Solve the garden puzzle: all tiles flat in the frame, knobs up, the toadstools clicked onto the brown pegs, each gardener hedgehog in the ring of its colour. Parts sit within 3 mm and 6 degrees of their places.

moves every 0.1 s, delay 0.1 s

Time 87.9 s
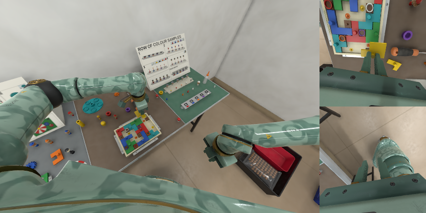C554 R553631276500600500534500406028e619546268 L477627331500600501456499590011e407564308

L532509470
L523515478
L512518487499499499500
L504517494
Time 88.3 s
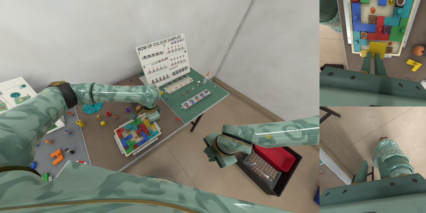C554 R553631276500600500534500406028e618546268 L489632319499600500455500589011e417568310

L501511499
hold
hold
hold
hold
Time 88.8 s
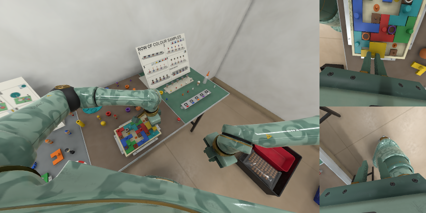C554 R553631276500600500534500406028e619546268 L490636319500600500455500589011e418571309

L500502500
L501504500
L501505499501501500500
L500505500
L500505500
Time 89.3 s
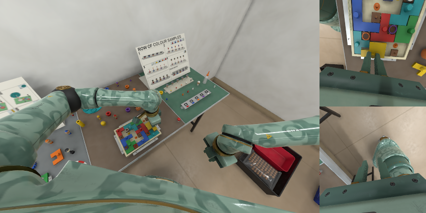C554 R553631276500600500534500406028e619546268 L490638319500600500455500589011e419572309

L500505499
L500505499
L500505500
L500505500
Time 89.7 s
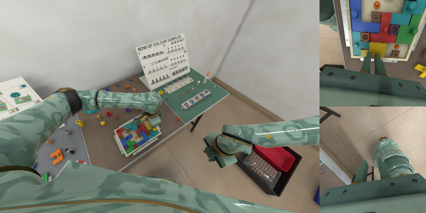C554 R553631276500600500534500406028e619546268 L490640319500600500455500589011e419573308

L500504500
hold
L500501500500500500500
hold
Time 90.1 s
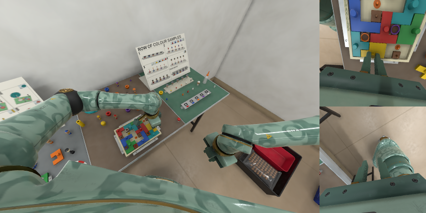C553 R553631276500600500534500406028e619546268 L490642319500600500455500589011e419574308

hold
L500500500
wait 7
L500500500500500500510
L500500500500500500507
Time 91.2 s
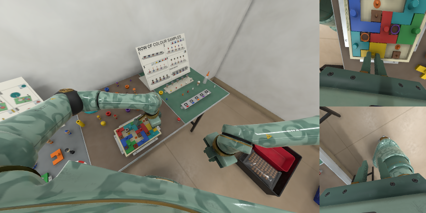C554 R553631276500600500534500406028e619546268 L490642319500600500455500589011e419574308

hold
hold
L500497499
L499487499
L495478498500499500510
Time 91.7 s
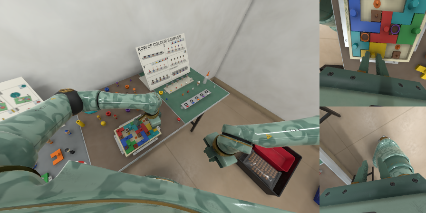C554 R553631276500600500534500406028e619546268 L490641319500600500455500589018e419574308

L480475494500495500500
L464477489500491500500
L452486484500488500500
L445495481500487501500
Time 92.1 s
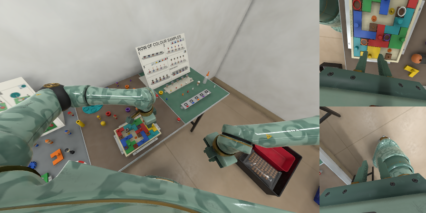C554 R553631276500600500534500406028e618546268 L482632316500600500449500586028e410568307

L443500480499487501500
L442500480499487500500
L442500480500487500500
L442500481500487501500
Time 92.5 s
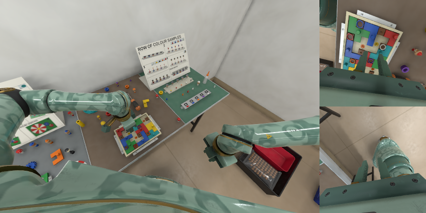C554 R553631276500600500534500406028e619546268 L458630308500600500434500575028e387562294

L442500481499487501500
L443500481499488500500
L443499480500488500500
L442499480500487501500
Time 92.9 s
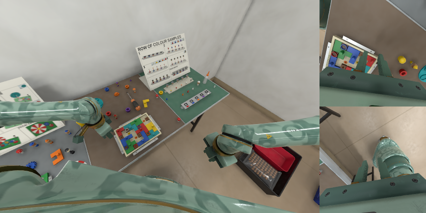C554 R553631276500600500534500406028e619546268 L433630300500600500420500561028e369551273

L443500481499487501500
L443500481499487500500
L443499481500487500500
L443499480500488500500e499471459
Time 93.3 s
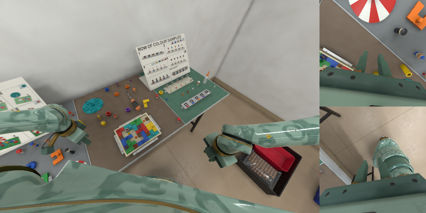C554 R553631276500600500534500406028e619546268 L408631292500600500410500544028e362535252

L445499481500488500500
L448500483500488501500
L455504484500490501500
L465509488500492500500
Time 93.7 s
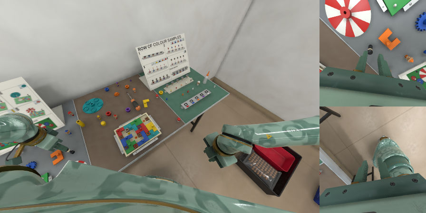C553 R553631276500600500534500406028e619546268 L383631284500600500404500527028e363524237

L478513493500495500500
L490515496500497501500
L497510499
hold
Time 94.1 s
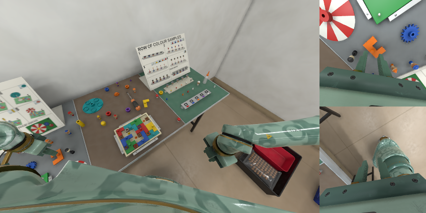C554 R553631276500600500534500406028e619546268 L373637281500600500402500518028e363524237

hold
hold
L502508501
L503516502500501499500
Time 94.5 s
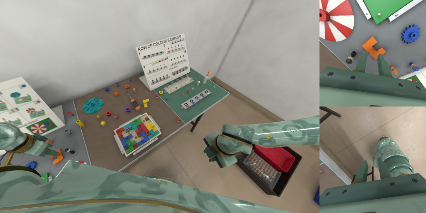C553 R553631276500600500534500406028e619546268 L373637281499600500402499518028e363524238

L502516502
L500511501500500500492
L500506499
hold
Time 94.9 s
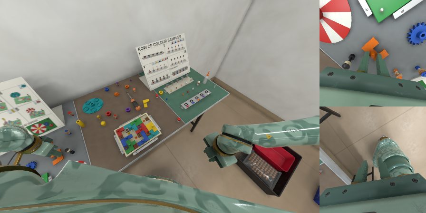C554 R553631276500600500534500406028e619546268 L373644282500600500402500518020e362529242

hold
L500499500500500500480
hold
hold
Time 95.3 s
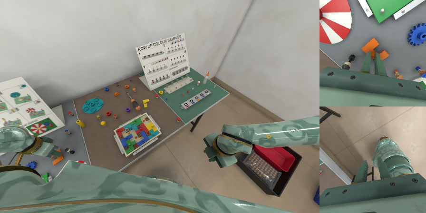C554 R553631276500600500534500406028e619546268 L373644282500600500402500518011e362529242

hold
L500498500
L500487500e501496490
L503474501500502500500e502488482
L514466505500514500500e503486484
L525465511499528499500e502489491
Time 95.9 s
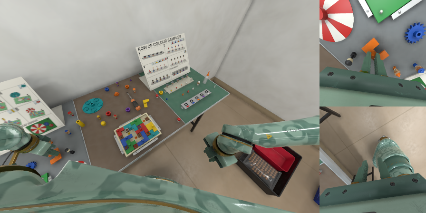C554 R553631276500600500534500406028e619546268 L374638282500600500402500520011e362526238

L537477518499538499500e499501505
L547490523500544499500
L550498524500545500500
L550499523500545500500
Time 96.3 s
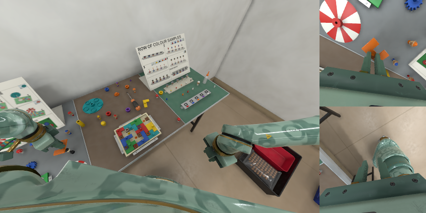C553 R553631276500600500534500406028e619546268 L389628289500600500425500567011e362526240

L551500523500545499500
L551500524500544499500
L550500524500544499500
L550500523500544499500
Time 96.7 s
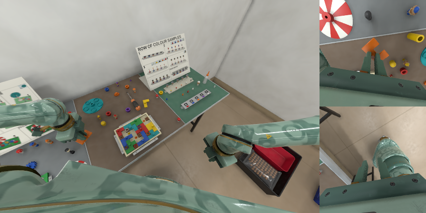C553 R553631276500600500534500406028e619546268 L411628299500600500484500599011e363538257

L551500523500544500500
L551500523500544500500e525529547
L551499523500545499500
L550499523500544499500
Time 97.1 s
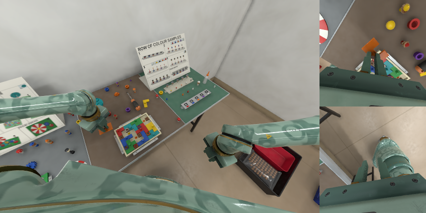C554 R553631276500600500534500406028e619546268 L436628310500600500557500582011e375555282

L550500523500544500500
L550500523501544500500
L550500523500544499500
L549501522500544499500
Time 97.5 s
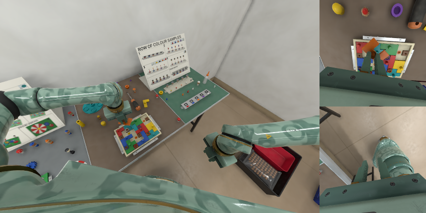C554 R553631276500600500534500406028e618546268 L458628320500600500596500528011e393564298

L543506519500540499500
L535512516501534499500
L521517509501522499500
L508519503501511499500
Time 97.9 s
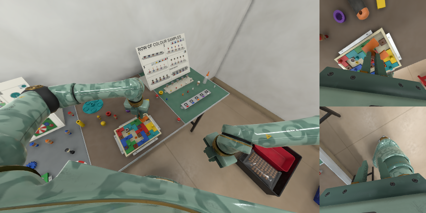C554 R553631276500600500534500406028e618546268 L474630328500600500597500476011e405568305

L500512501
L499504500
L499500499500500500500
hold
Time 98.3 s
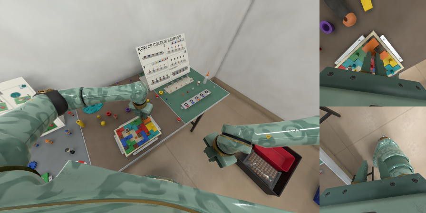C554 R553631276500600500534500406028e619546268 L476636329500600501594500467011e408572305

L500500500
L500502500
L499504500
L499505500
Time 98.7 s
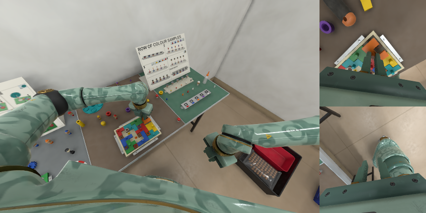C554 R553631276500600500534500406028e619546268 L476636329500600500594500466011e408572305

L499505501
L500505501
L500505500
L500505499
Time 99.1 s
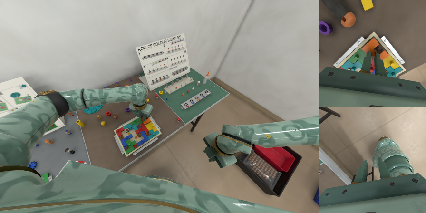C554 R553631276500600500534500406028e619546268 L476639329500600500594500467011e408573304

L500506499
L500505500
L500505499
L500505499
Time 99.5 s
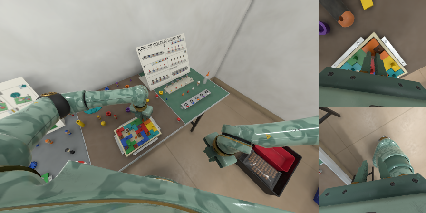C554 R553631276500600500534500406028e619546268 L476641329500600500594500467011e409574303

hold
hold
L499496500
L499491500
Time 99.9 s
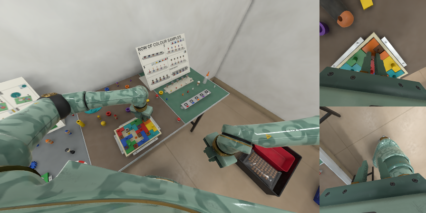C553 R553631276500600500534500406028e619546268 L476642329501600501594500467011e409575303

L500491500
hold
hold
hold
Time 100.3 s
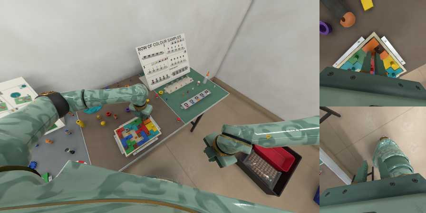C554 R553631276500600500534500406028e619546268 L476639329500600500594500467011e408573304

L500500499499499499500
L500499499499499498500
L499501499500500498500
L499503499500500498500
L500505500
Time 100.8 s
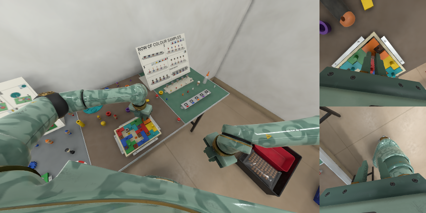C554 R553631276500600500534500406028e619546268 L476640329503600500594497467011e407574303

L500505500
L500505499
L500505499
L500505499
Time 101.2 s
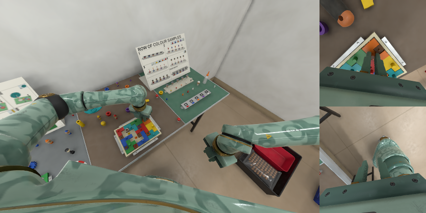C554 R553631276500600500534500406028e619546268 L476642329503600500595497468011e407575303

hold
L500500500500500500500
hold
hold
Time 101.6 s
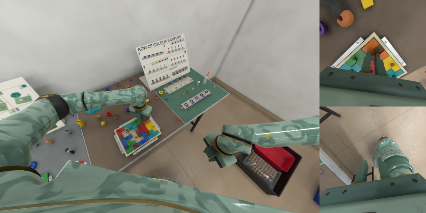C553 R553631276500600500534500406028e619546268 L476642329503600500595497468011e408575303

hold
hold
hold
L499494499
L499489499
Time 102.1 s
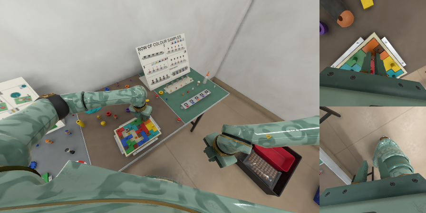C554 R553631276500600500534500406028e619546268 L476642329503600500595497468011e408575303

L500492500
L500497500
hold
hold
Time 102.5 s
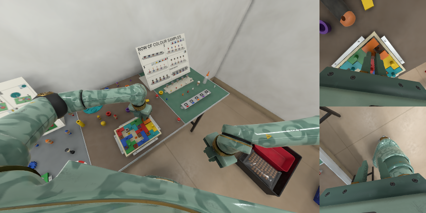C554 R553631276500600500534500406028e619546268 L476639329503600500595497468011e407573303

hold
L500500500500501500500
hold
L501502500
L501505500
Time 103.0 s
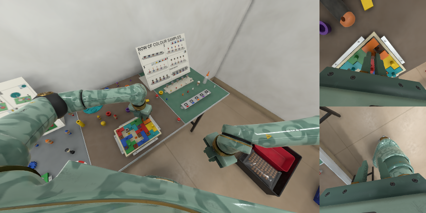C554 R553631276500600500534500406028e619546268 L476639329503600500594497467011e407574303

L500506500
L500505500
L500505499
L500505499
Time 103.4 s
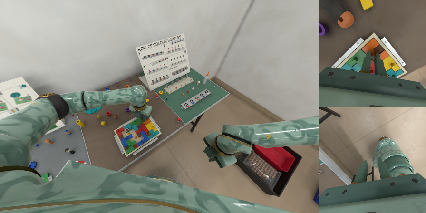C554 R553631276500600500534500406028e619546268 L476642329503600500594497467011e408575303

hold
hold
hold
L500500500
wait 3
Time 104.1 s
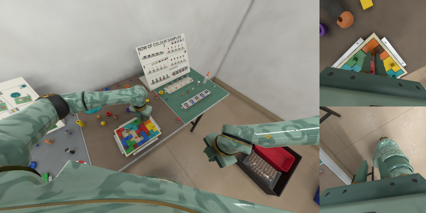C554 R553631276500600500534500406028e619546268 L476642329503600500594497467011e408575303

L500500500500500500510
L500500500500500500507
hold
hold
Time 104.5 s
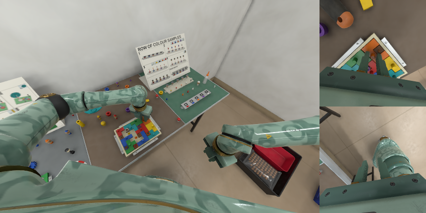C554 R553631276500600500534500406028e619546268 L476642329503600500594497467018e408575303

L500497499
L500490499500500501500
L499483499500500502510
L499478500500500502500
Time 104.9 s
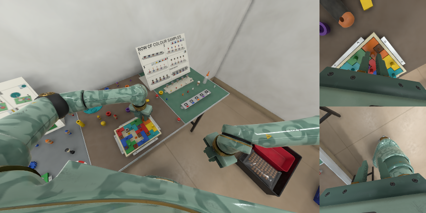C554 R553631276500600500534500406028e619546268 L476639329502600500594498467018e408574303

L500478500
L500481500499500501500
L500487500
L500494500
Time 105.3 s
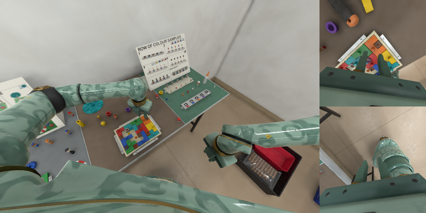C554 R553631276500600500534500406028e619546268 L476631329500600499594500467028e407569306

hold
hold
hold
B500501505
B500502516
